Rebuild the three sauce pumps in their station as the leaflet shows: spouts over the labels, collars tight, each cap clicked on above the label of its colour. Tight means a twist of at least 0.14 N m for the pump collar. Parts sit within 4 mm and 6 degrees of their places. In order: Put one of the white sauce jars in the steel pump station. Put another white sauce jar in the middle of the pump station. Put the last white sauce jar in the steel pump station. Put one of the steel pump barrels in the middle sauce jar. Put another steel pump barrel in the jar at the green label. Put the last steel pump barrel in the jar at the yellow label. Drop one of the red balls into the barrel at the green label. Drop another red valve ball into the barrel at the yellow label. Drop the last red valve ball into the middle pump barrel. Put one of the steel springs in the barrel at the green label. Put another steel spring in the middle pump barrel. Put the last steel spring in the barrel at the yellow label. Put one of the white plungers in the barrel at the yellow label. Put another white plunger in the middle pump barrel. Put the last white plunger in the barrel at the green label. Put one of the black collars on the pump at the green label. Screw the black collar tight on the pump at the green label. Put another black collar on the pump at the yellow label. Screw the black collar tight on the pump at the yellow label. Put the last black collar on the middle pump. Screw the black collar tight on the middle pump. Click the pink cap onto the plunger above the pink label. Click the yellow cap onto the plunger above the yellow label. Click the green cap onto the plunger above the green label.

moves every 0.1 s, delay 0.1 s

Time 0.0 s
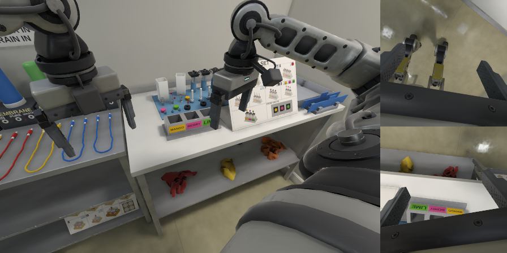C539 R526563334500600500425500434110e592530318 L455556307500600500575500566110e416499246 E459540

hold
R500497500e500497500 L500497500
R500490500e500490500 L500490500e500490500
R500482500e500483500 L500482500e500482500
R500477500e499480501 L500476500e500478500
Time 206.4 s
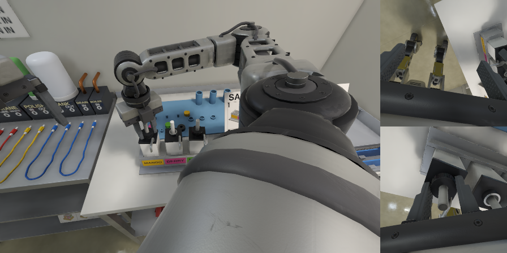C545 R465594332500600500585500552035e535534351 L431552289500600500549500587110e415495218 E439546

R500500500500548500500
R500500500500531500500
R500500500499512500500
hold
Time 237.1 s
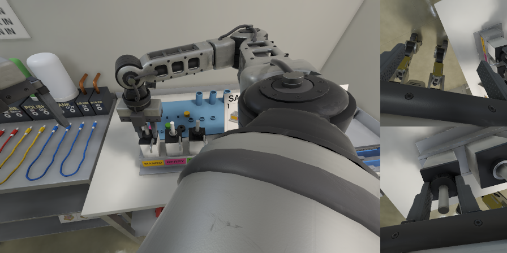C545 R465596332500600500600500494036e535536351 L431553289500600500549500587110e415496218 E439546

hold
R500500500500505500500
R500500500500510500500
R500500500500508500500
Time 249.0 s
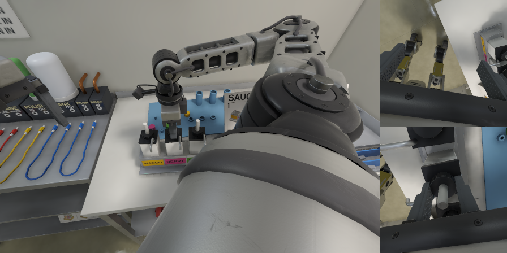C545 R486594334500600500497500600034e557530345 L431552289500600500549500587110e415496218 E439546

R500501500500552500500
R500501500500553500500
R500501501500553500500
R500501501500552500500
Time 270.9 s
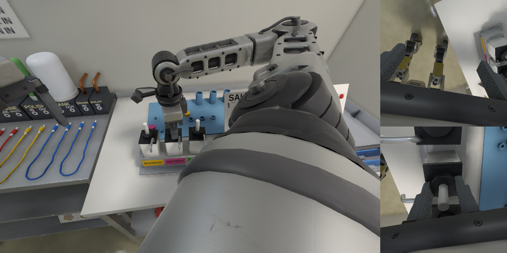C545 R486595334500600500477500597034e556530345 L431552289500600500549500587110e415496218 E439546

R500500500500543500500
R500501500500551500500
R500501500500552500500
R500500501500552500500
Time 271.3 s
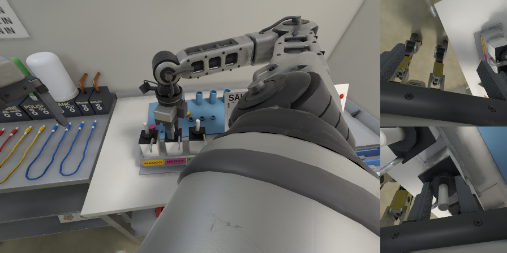C545 R486595334500600500538500592034e556530345 L431552289500600500549500587110e415496218 E439546

R500501501500552500500
R500501501501553500500
R500501501501553499500
R501501501501552500500
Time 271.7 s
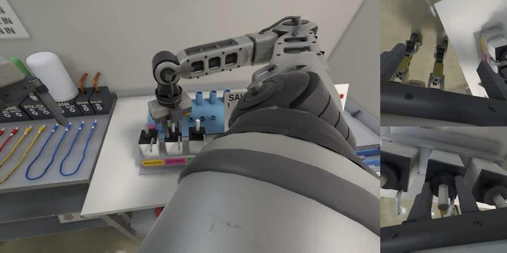C545 R485595334500600500592500540034e556530345 L431552289500600500549500587110e415496218 E439546

R501500501501546500500
R501500501501527499500
R501501501500509499500
hold
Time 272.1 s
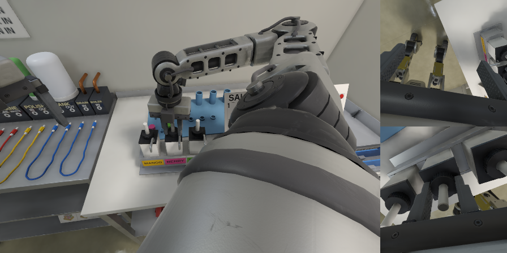C545 R485595334500600500599500488034e556530345 L431552289500600500549500587110e415496218 E439546

hold
R501500500501500500510
R501500500501500500508
R500500500500497500500
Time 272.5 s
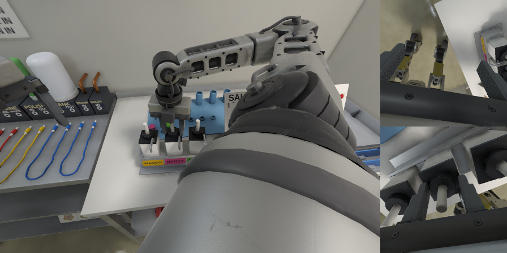C545 R486595334500600500599500488044e556530345 L431552289500600500549500587110e415496218 E439546

R500500500500480499500
R500500500500461499500
R500500500500451500500
R499500500500448500500
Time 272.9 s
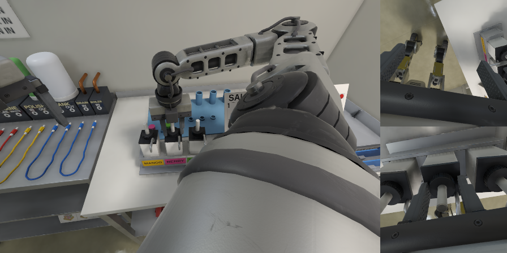C545 R486595334501600500597499526042e556530345 L431552289500600500549500587110e415496218 E439546

R499500500500447500500
R500500500499448500500
R500500500499448500500
R500500500500448500500
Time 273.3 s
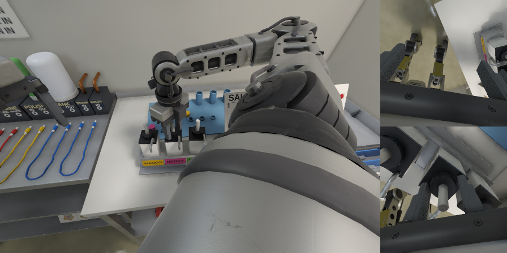C545 R486595334500600500552500586042e556530345 L431552289500600500549500587110e415496218 E439546

R500500500500448500500
R500500500500450500500
R500500500500467500500
R500500500500487500500
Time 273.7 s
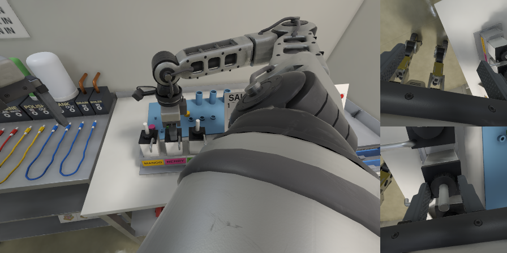C545 R486595334500600500482500598042e556531345 L431552289500600500549500587110e415496218 E439546

hold
hold
R500500500500500500485
hold
hold
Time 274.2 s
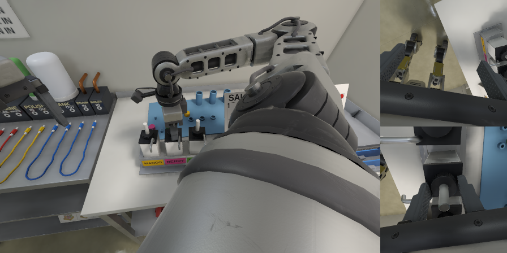C545 R486595334500600500476500597038e556531345 L431552289500600500549500587110e415496218 E439546

hold
R500500500500503500500
R500500500500520500500
R500500500500539501490
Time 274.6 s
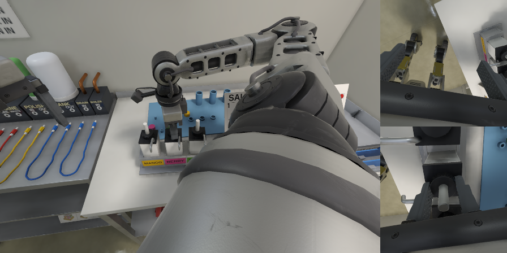C545 R486595334500600500481500598035e556531345 L431552289500600500549500587110e415496218 E439546

R500500500500549500500
R500500500500552500500
R500500500500553500500
R500500500501552500500
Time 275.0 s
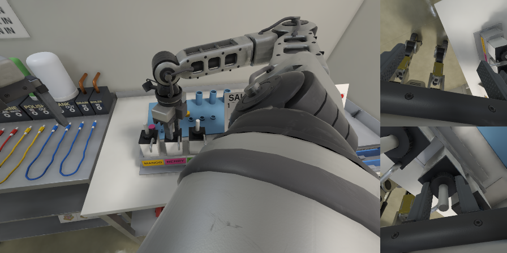C545 R486595334500600500550500586035e556530345 L431552289500600500549500587110e415496218 E439546

R500500501501552500500
R500500501500552500500
R501501501500553500500
R501501500500550499500
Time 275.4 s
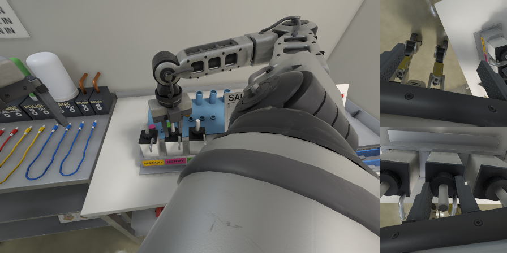C545 R485595334500600500596500527035e556530345 L431552289500600500549500587110e415496218 E439546

R501500500501533499500
R501500500501513500500
hold
R501500500500500499500
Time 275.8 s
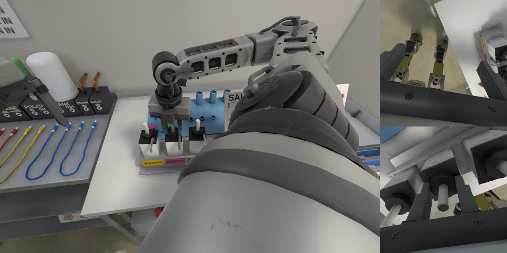C545 R486595334500600500599501488035e556530345 L431552289500600500549500587110e415496218 E439546

hold
hold
R501501501500500500510
R501501501500500500507
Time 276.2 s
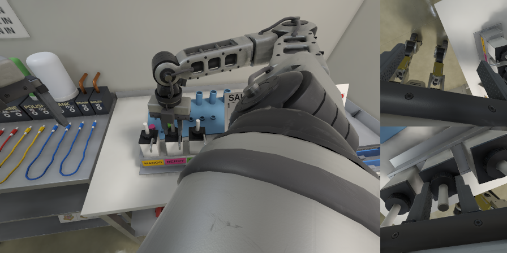C545 R486595334500600500599500488035e556530345 L431552289500600500549500587110e415496218 E439546

R500500500
hold
R499500499500498500500
R500500500500481500500
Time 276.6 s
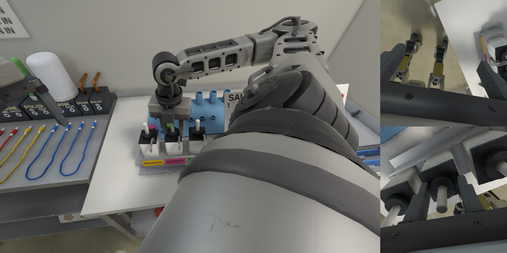C545 R486595334500600500599500488042e556530345 L431552289500600500549500587110e415496218 E439546

R500500500500461500500
R500500500500450500500
R500500500500448500500
R500500500500448500500
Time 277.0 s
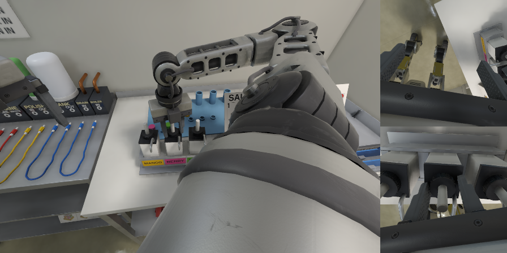C545 R486595334500600500590500544042e556530345 L431552289500600500549500587110e415496218 E439546

R500500500500448500500
R500500500500447500500
R500500500500447500500
R500500500500448500500
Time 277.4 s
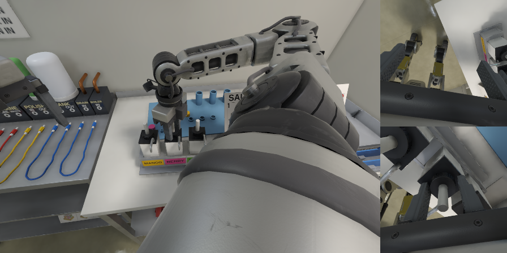C545 R486595334500600500534500594042e556530345 L431552289500600500549500587110e415496218 E439546

R500500500500451500500
R500500500500467500500
hold
R500500500500498500500
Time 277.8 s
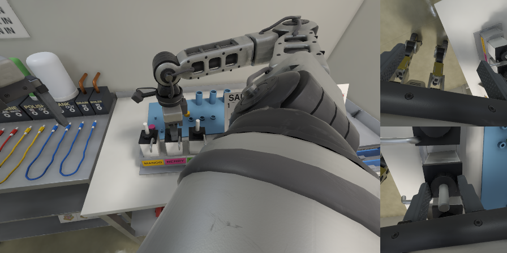C545 R486595334500600500477500597042e556530345 L431552289500600500549500587110e415496218 E439546

hold
R500500500500500500485
hold
hold
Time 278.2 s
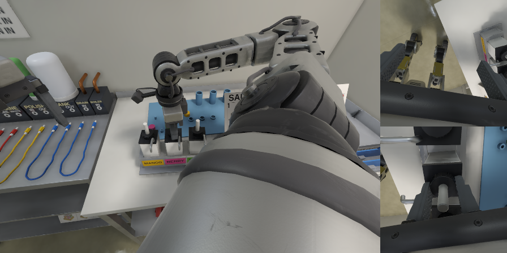C545 R486595334500600500477500597035e557530345 L431552289500600500549500587110e415496218 E439546

hold
R500500500500502500500
R500500500500519500500
R500500500500540500500
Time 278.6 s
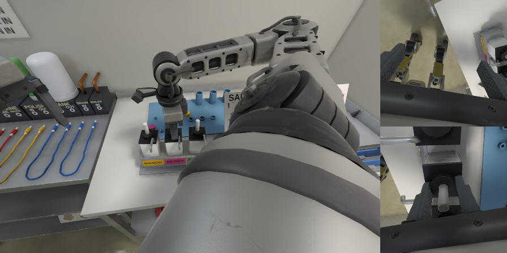C545 R486595334500600500481500598035e556530345 L431552289500600500549500587110e415496218 E439546

R500500500500550500500
R500500500500552500500
R500500500500552500500
R500500500500552500500
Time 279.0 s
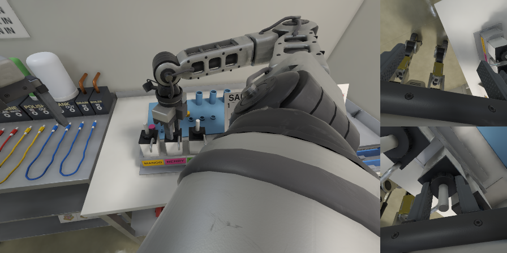C545 R486595334500600500550500586035e556530345 L431552289500600500549500587110e415496218 E439546

R500500501500552500500
R500500501500553500500
R500500501500553500500
R501500500500550500500
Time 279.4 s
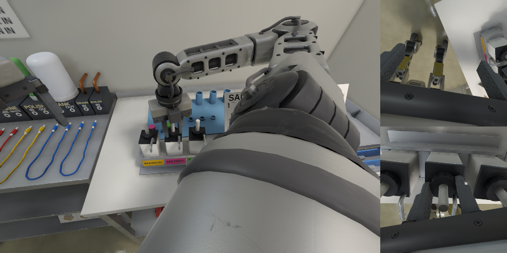C545 R486595334500600500596500527035e556530345 L431552289500600500549500587110e415496218 E439546

R501500500500533500500
R501500500500513499500
hold
hold
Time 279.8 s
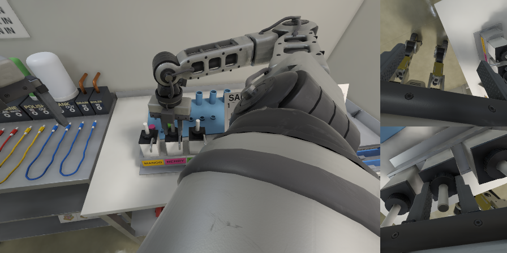C545 R486595334500600500599500488035e556530345 L431552289500600500549500587110e415496218 E439546

R501500500500500500510
R501500500500500500507
R500500500
R499500500500486500500
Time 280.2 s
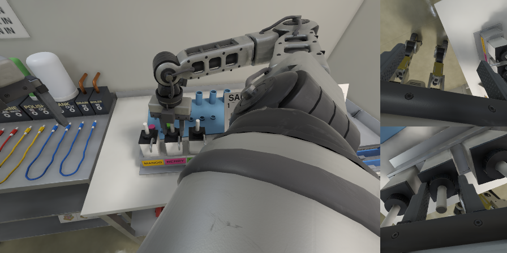C545 R486595334500600500599500488042e557530345 L431552289500600500549500587110e415496218 E439546

R499500500500466500500
R500500500500452500500
R500500500500448500500
R500500500500448500500
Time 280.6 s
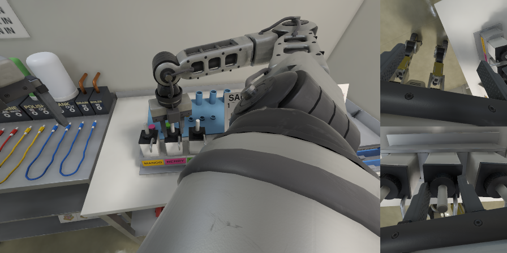C545 R486595334500600500592500539042e556530345 L431552289500600500549500587110e415496218 E439546

R500500500500448500500
R500500500500448500500
R500500500500448500500
R500500500500448500500
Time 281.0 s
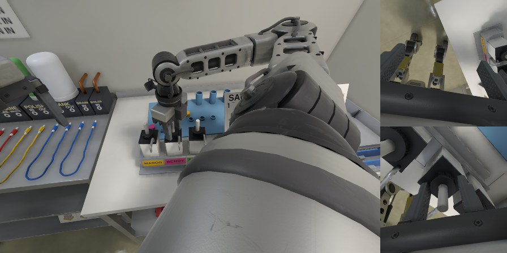C545 R486595334500600500540500592042e556531345 L431552289500600500549500587110e415496218 E439546

R500500500500448500500
R500500500500461500500
R500500500500482500500
hold
